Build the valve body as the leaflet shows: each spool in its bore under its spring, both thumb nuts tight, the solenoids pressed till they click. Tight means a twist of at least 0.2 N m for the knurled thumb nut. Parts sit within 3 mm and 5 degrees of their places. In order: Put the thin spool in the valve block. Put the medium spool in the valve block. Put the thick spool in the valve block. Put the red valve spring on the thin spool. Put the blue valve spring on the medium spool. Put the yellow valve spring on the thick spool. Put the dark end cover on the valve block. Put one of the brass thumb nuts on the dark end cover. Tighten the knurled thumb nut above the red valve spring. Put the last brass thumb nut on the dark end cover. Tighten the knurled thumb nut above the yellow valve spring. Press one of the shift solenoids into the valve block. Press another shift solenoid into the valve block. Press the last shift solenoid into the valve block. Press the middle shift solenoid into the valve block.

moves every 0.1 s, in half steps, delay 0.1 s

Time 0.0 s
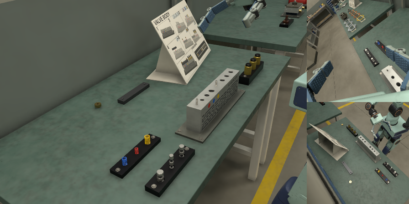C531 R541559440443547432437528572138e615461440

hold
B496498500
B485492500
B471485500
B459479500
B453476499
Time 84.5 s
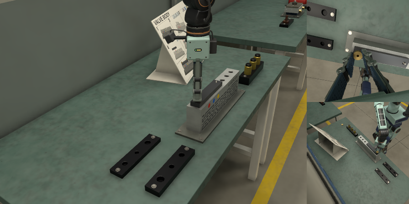C531 R526608443501600498522502597024e604512474

R497496501502610501500
R497494501502612501500
R497494501502610501500
R497494501500610500500
R497494501500610500500
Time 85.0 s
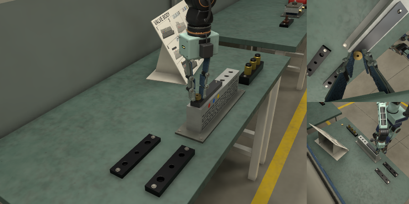C531 R526608443500600498596501529024e604506469

R497494501503610499500
R497494501503608499500
R497492501500610500500
R497492501500608500500
R497492501500600500500
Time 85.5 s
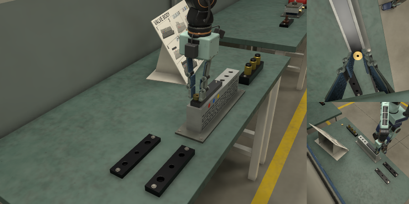C531 R526608443499600499580500439024e604501461

R497492501500564500500
hold
hold
hold
R497492501500454500513
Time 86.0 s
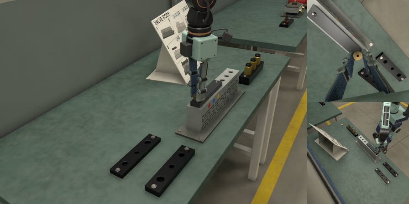C531 R526608443500600499542499409024e604499457

R500492500500408500500
R500494500500392500500
R502502501500388500500
R500502500500390500500
R500502500500390500500
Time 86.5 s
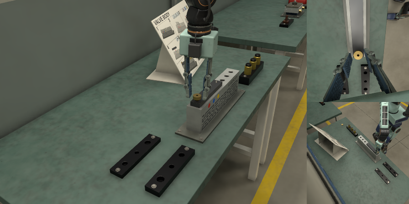C531 R526607443500600499597500474037e604502463

R500502500500392500500
R500502500500392500500
R501500498500390500500
R500500500502390501500
R500502500502392501500
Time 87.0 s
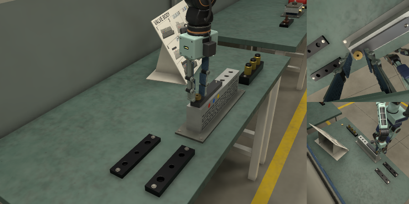C531 R526607443500600499578501563037e604507470

R500502500500392500500
R500502500501390498500
R499500502500390500500
R500500500500390500500
R500500500500390500500
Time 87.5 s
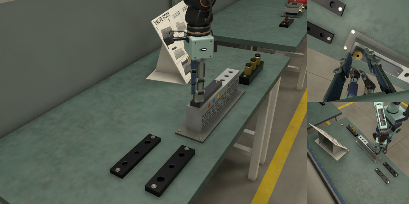C531 R526607443500600499475501597037e604513475

R500502500500392500500
R500502500500392500500
R500502500501392498500
R500500500500392500500
R500502500500390500500
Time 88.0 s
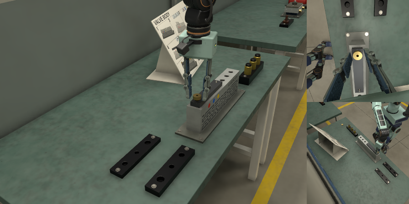C531 R526607443500600500404500526037e603519479

R500500500500392500500
R501500498500392500500
R500500500500390500500e498526512
R500502500500392500500
R499502502500390500500
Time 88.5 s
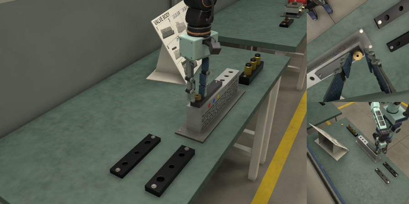C531 R526607443499600499428499431037e604524482

R500500500501390498500
R500500500501390498500
R501502498500392500500
R502500501500406500481
R500498500500482500500
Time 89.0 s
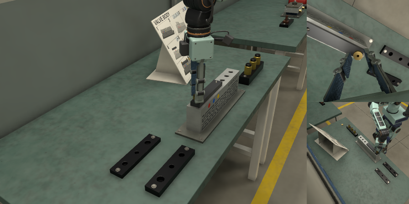C531 R526607444499600499523499403037e603529484

R498500499500566500500
R498500499500604500500e501490496
R500500500500610500492
R500500500500610500500
R500500500500608500500
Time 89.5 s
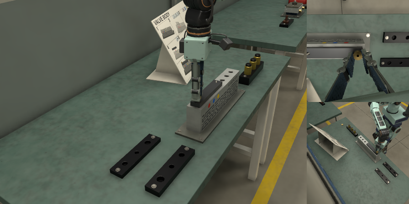C531 R526607443500600499457499410022e603527483

R500500500500612500500
R500500500502612501500
R500500500502608501500e500486494
R500500500500608500500
R500500500500610500500
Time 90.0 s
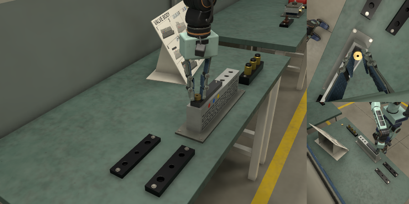C531 R526607443500600499400500492022e603522481

R500500500500610500500
R500500500500610500500
R500498500500610500500
R500498500500610500500
R500498500500612500500
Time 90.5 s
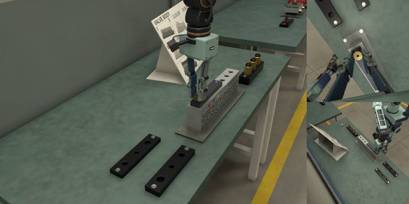C531 R526607443500600499443501582022e604517478

R500498500500610500500
R500498500500608500500
R500498500500608500500
R500498500500608500500
R500496500500608500500
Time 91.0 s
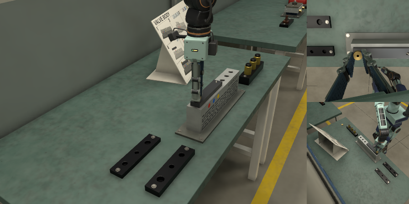C531 R526608443500600499543501590022e604511473

R500496500500608500500
R498496499500610500500
R498496499500608500500
R498496499499608502500
R500496500499610502500
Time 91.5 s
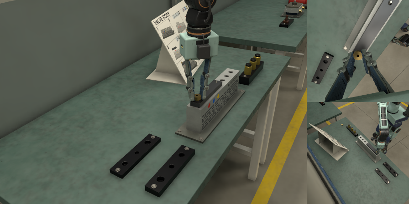C531 R526608443500600499600500509022e604505467

R498494499500610500500
R498494499500612500500
R498494499499610502500
R498494499499600502500
R498494499499562502500
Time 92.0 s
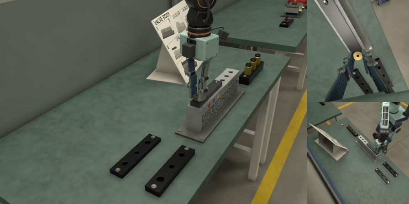C531 R526608443500600499558499418022e604500460

hold
hold
R498494499500500500500
hold
hold
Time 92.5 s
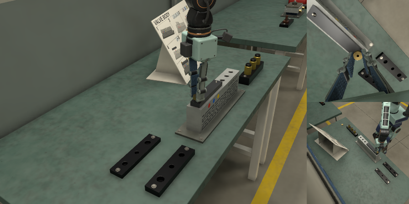C531 R526608443500600499542499409022e604499458

R501494498499452502515
R501494498499406502500
R503496499500390500500
R502504501501390498500
R500504500501390498500
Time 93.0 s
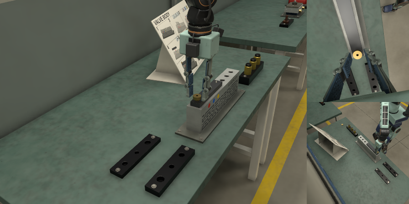C531 R526607443499600499589500454038e604501462

R500502500500392500500
R502502501500392500500
R501500503500392500500
R500502500500390500500
R500502500500390500500
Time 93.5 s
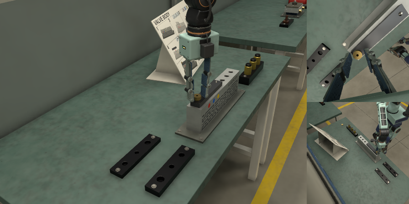C531 R526607443500600499584500554037e604507469

R500502500500390500500
R500500500500390500500
R500500500501392498500
R500500500500390500500
R500502500498392499500
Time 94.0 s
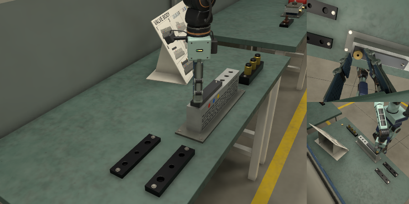C531 R526607443501600500496500600038e603513474

R500502500500390500500
R498502499500390500500
R501500498501390498500
R500500500500392500500
R500502500498392499500
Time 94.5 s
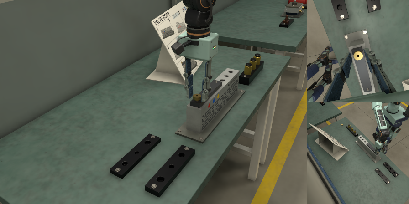C531 R526607443501600500411500546037e603518478

R502502501498390499500e499526515
R499500502500392500500
R500500500500390500500
R501500498500390500500
R500502500500392500500
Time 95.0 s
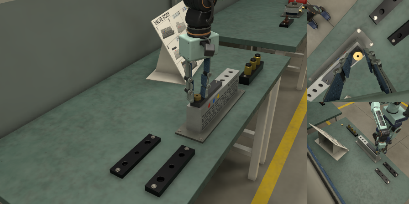C531 R526607443500600500411500455037e603524482

R499500502500390500500
R500500500501392498500
R500500500501390498500
R499500497498392499500e499522508
R500502500498408499480
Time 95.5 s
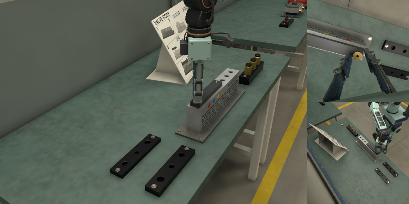C531 R526607443499600500505500400037e603528483

R500502500500486500500
R500500500502566501500
R500498500502602501500
R501498498500610500500
R501498498500610500500e500486494
